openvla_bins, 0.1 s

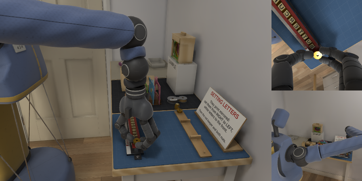R 2 176 687, 1 91 41, 85 21 -49, 14, tips 0 -20 159, 15 16 160, -15 17 160. Base. Camera 481, 0 -91 -41

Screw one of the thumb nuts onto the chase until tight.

128 128 128 128 128 128 33 128 127 128 128 129 128 128 129 128 128 128 128
